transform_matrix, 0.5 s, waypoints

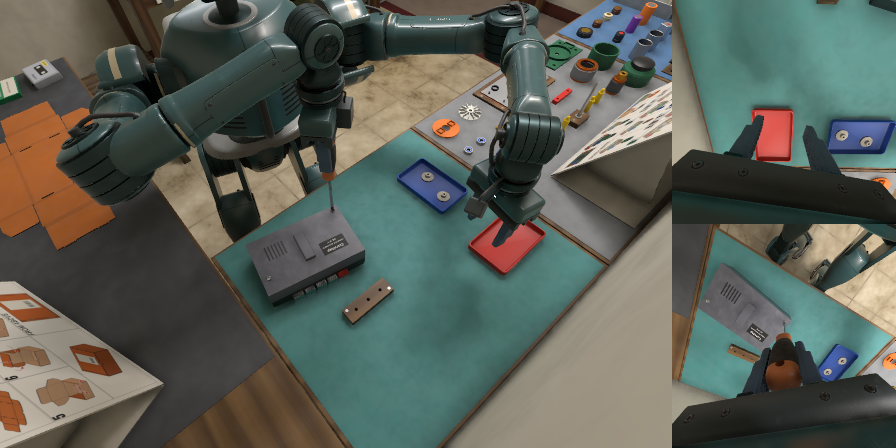R 324 63 215, 1 0 -100, -85 53 -1, 31. L 508 286 111, 0 0 -100, -100 -8 0, 55. Base. Camera 756 -77 676, -53 18 -83, 39 92 -5
right matrix: -0.534 -0.846 0.015 0.324 -0.846 0.534 0.004 0.063 -0.011 -0.010 -1.000 0.215; gripper: 0.031
left matrix: 0.084 -0.996 0.002 0.508 -0.996 -0.084 0.003 0.286 -0.003 -0.003 -1.000 0.111; gripper: 0.055
base: 0.000 0.000 0.000

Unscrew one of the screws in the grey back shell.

right matrix: -0.709 -0.705 0.014 0.324 -0.705 0.709 -0.001 0.063 -0.009 -0.011 -1.000 0.221; gripper: 0.000
left matrix: 0.084 -0.996 0.003 0.508 -0.996 -0.084 0.003 0.287 -0.003 -0.003 -1.000 0.112
